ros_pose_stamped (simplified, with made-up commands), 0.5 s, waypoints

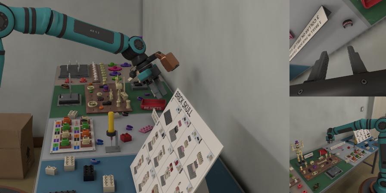R 781 201 106, 51 -24 -82, 49 87 5, 40. Base. Camera 591 -1406 641, 7 94 -32, 100 -7 0
pose: {position: {x: 0.7805, y: 0.2006, z: 0.1057}, orientation: {x: 0.249, y: 0.921, z: -0.052, w: 0.294}}
gripper: {position: 0.0403}
base: {forward: 0.0000, left: 0.0000, turn_left: 0.000}

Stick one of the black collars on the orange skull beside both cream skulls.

pose: {position: {x: 0.8037, y: 0.2349, z: 0.0458}, orientation: {x: 0.197, y: 0.921, z: -0.074, w: 0.328}}
base: {forward: -0.0001, left: -0.0002, turn_left: 0.000}
